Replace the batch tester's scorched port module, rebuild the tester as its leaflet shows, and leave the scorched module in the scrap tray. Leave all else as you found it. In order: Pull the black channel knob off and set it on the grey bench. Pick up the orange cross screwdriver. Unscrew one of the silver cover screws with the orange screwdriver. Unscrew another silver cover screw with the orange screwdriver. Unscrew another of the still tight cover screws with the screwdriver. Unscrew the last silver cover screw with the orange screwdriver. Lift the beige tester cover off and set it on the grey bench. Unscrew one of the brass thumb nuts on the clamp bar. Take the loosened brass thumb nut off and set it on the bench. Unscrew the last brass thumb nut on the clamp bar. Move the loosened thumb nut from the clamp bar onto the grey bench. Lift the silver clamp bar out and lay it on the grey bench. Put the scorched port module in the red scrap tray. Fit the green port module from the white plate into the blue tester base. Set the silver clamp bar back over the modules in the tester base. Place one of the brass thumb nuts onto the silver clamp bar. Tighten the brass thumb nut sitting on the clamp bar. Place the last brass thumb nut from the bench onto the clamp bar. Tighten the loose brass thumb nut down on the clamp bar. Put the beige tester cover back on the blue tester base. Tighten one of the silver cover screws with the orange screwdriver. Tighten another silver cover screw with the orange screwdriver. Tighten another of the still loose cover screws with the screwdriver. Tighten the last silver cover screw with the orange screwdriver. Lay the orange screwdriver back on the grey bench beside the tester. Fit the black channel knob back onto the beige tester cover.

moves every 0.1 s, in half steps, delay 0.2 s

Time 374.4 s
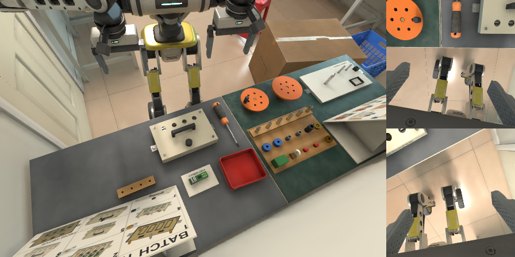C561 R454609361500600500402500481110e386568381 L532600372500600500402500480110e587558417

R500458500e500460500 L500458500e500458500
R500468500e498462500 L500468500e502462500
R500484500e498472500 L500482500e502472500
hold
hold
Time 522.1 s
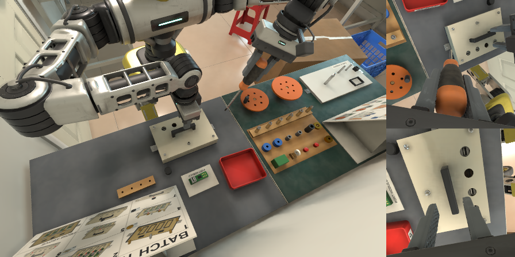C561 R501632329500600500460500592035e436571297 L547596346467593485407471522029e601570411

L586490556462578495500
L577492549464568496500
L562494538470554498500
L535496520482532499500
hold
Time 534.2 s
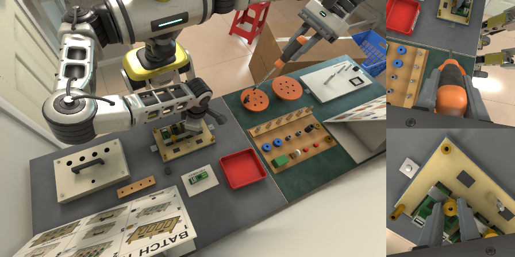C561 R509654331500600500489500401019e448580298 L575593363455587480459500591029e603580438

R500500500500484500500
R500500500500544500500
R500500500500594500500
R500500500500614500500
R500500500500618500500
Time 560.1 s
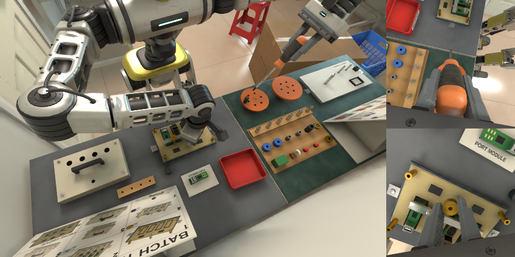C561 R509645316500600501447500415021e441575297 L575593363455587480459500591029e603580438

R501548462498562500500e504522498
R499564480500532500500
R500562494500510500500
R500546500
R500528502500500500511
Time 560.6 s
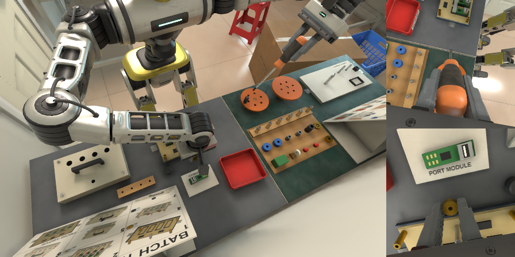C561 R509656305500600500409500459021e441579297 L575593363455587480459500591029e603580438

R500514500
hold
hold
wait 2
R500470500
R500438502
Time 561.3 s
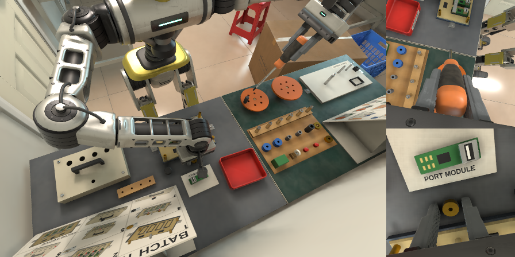C561 R509662305500600500408500460032e442583297 L575593363455587480459500591029e603580438

R496416504
R493410508500508500500
R489436509500548500500
R485472513500590500500e490472503
R483494515500612500500
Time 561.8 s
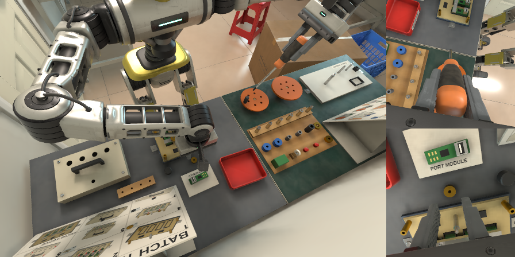C561 R508645306500600500408500462032e439575297 L575593363455587480459500591029e603580438

R481500519500616500500
R479504521500614500500
R479502521500614500500
R479502521502616500500e488484503
R477502520502616500500
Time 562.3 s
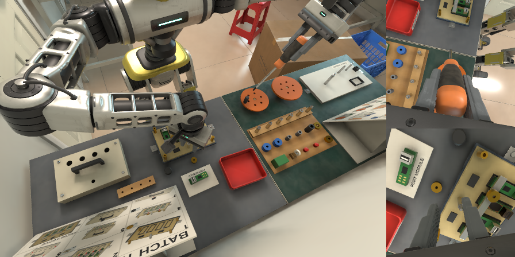C561 R504642311500600500416501555032e435570298 L575593363455587480459500591029e603580438

R479502521500614500500
R479502521500614502500
R479502521500616500500
R479502521500616500500e488486503
R477502520500614500500e490484505
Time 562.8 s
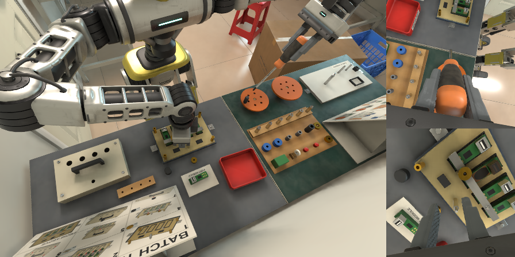C561 R498643316500600500509500600032e431567298 L575593363455587480459500591029e603580438

R479502521500614502500e490488503
R479502519500606500500e490492503
R483502517500592500500e492492501
R489502509500556500500
hold
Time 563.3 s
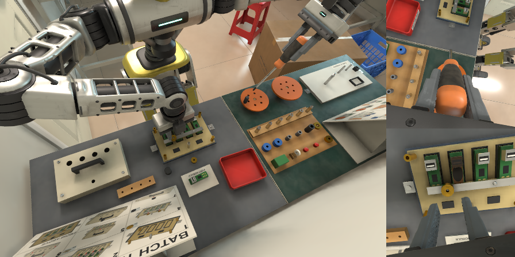C561 R492643322500600500591500542032e428564299 L575593363455587480459500591029e603580438

R500500500
R500498500502500500500
hold
R500500500500500500500
hold
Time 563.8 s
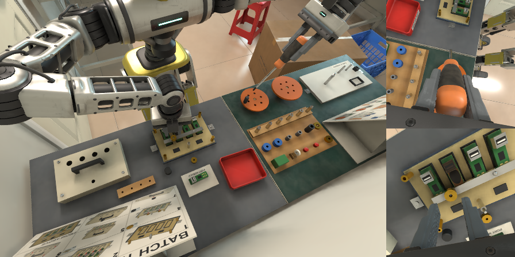C561 R490643323500600500598500518032e427563299 L575593363455587480459500591029e603580438

R500504500
R500526500500502500500
R500548500500506500500
R500550500
R500540500
R500522500
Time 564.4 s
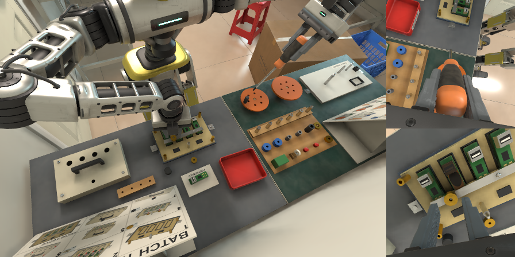C561 R490649323500600500599500516032e428566298 L575593363455587480459500591029e603580438

hold
R500500500
R500500500500500500468
hold
hold
hold
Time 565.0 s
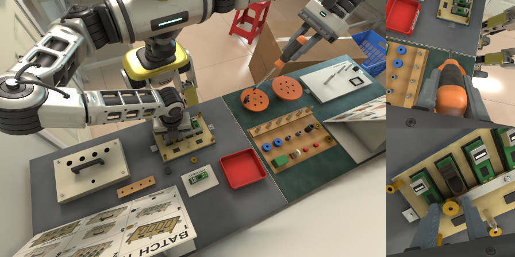C561 R490654323500600500599500515032e430570298 L575593363455587480459500591029e603580438

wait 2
R500500500500452500500
R500500500500402500500e504494502
R500500500500386500500
R500500500500386500500
R500500500500384500500e502498500
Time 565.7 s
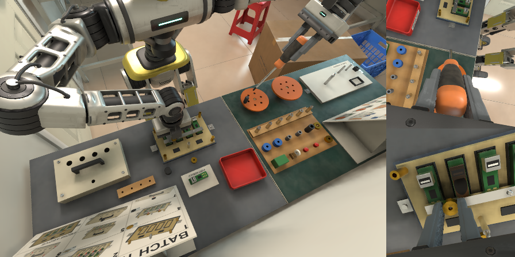C561 R491654323500600500587500549020e430569298 L575593363455587480459500591029e603580438

R500500500500384500500
R498500500500384500500
R498500500500384500500e498498500
R500500500500384500500
R500500500500384500500
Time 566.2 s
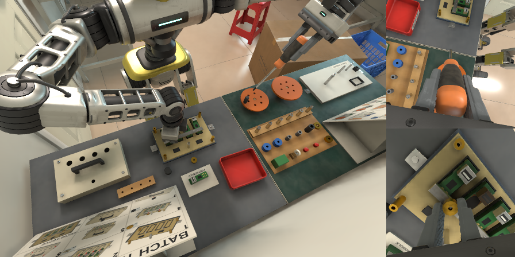C561 R491654323500600500498500600020e430569298 L575593363455587480459500591029e603580438

R500500500500384500500e500496500
R500500500500386500500
R500500498500386500500
R500500498500384500500e498500500
R500500498500384500500
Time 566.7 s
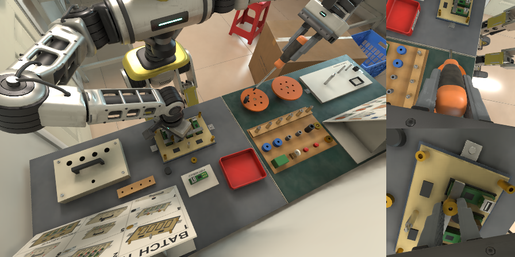C561 R491654323500600500411500545019e430569298 L575593363455587480459500591029e603580438

R500500498500384500500
R500500498500384500500e500498500
R500500500500386500500
R500500500500386500500e500494500
R500500500500384500500
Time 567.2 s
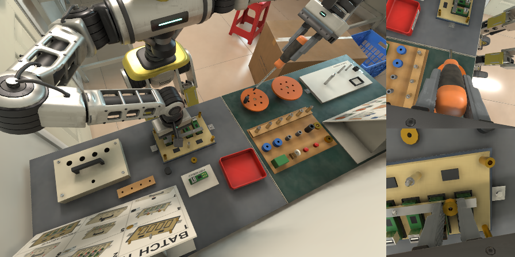C561 R490654323500600500419500442019e430569298 L575593364455587480459500591029e603580438

R500500500500384500500
R500500500500392500512
R500500500500432500500e504494502
R500500500500476500500
hold
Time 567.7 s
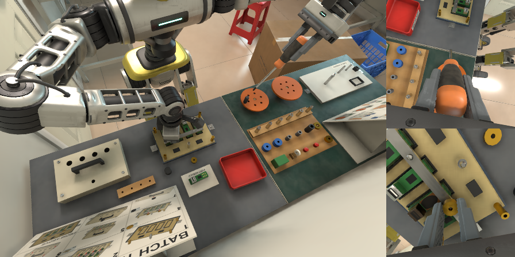C561 R490654323500600500511500401025e430569298 L575593363455587480459500591029e603580438

R500500500500508500500
R500500500500550500500
R500500500500594500500
R500500500500614500500
R500500500500618500500e500498500
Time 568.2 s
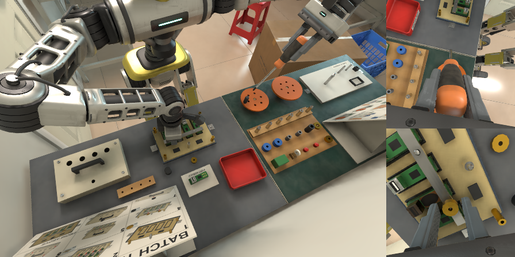C561 R491654323500600500506500400031e430568298 L575593363455587480459500591029e603580438

R500500500500618500500
R500500500500618500500
R500500500500618500500e500498500
R500500500500618500500
R500500500500618500500
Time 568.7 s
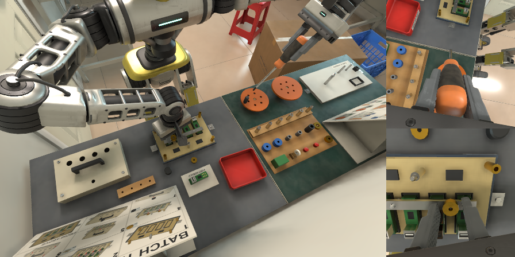C561 R491654323500600500414500449031e430569298 L575593363455587480459500591029e603580438

R500500500500618500500e500500500
R500500500500618500500
R500500500500618500500
R500500500500618500500e500498500
R500500500498618500500
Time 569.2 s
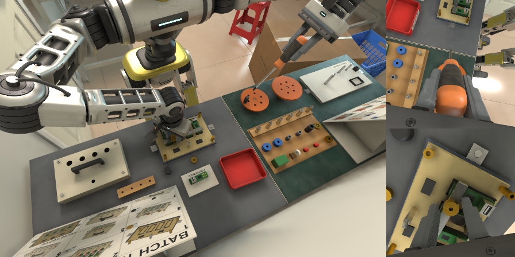C561 R491654323500600500416500554031e430569298 L575593363455587480459500591029e603580438

R500500500498618500500
R500500500500616500500e498500500
R500500500500616500500
R500500500500618500500
R500500500500618500500e500498500
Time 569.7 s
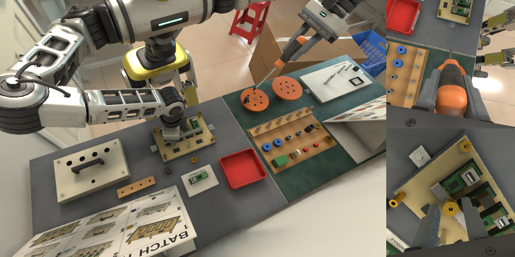C561 R490654323500600500510500599031e430569298 L575593363455587480459500591029e603580438

R500500500500618500500
R500500500500618500500
R500500500500618500500e498500500
R500500500500618500500
R500500500500618502500
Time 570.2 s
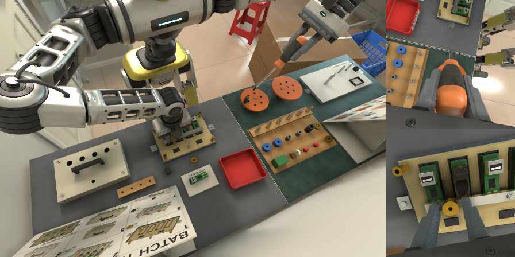C561 R491654323500600500594500535031e430569298 L575593363455587480459500591029e603580438

R500500500500618502500e504498500
R500500500500610500469
R500500500500568500500
R500500500500524500500
hold
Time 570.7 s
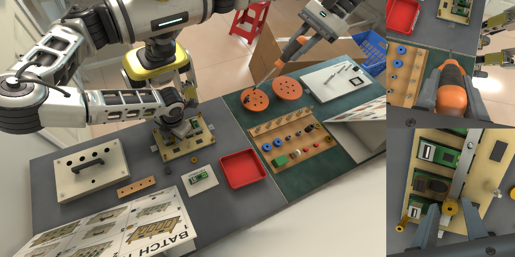C561 R491654323500600500575500434031e430569298 L575593363455587480459500591029e603580438

R500500500500492500500
R500500500500450500500
R500500500500406500500e502496500
R500500500500386500500
R500500500500384500500
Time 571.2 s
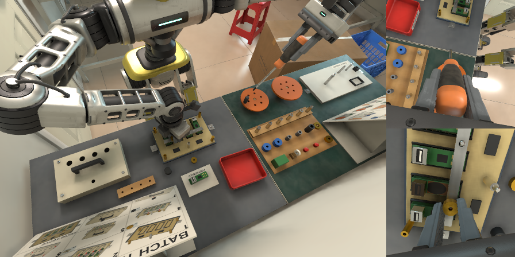C561 R490654323500600500578500437019e430569298 L575593363455587480459500591029e603580438

R500500500500382500500e500498500
R500500500500382500500
R500500500500382500500
R500500500500382500500e500496500
R500500500500382500500
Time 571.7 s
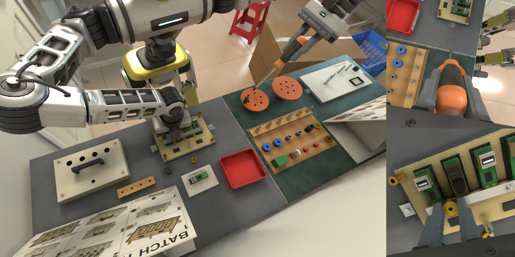C561 R491654323500600500592500540019e430569298 L575593364455587480459500591029e603580438

R500500500500382500500
R500500500502382500500e498498500
R500500500502382500500
R500500500500382500500
R500500500500382498500e496500500
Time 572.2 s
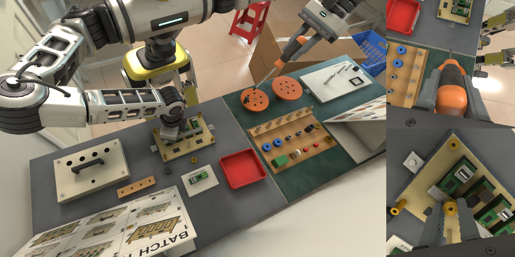C561 R491654323500600500505500600019e430569298 L575593363455587480459500591029e603580438

R500500500500382500500
R500500500500382500500
R500500498500382500500e502494502
R500500498500382500500
R500500498500382500500
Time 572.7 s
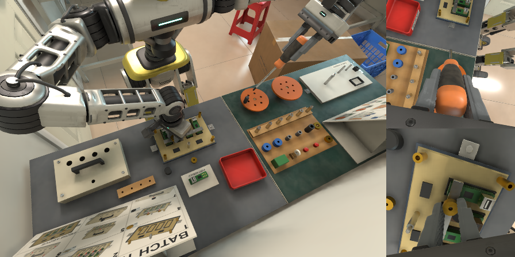C561 R491654323500600500413500549019e430569298 L575593363455587480459500591029e603580438

R500500498500382500500
R500500498500382500500e502498500
R500500498500382500500
R500500498500382500500
R500500500500382500500e500500500
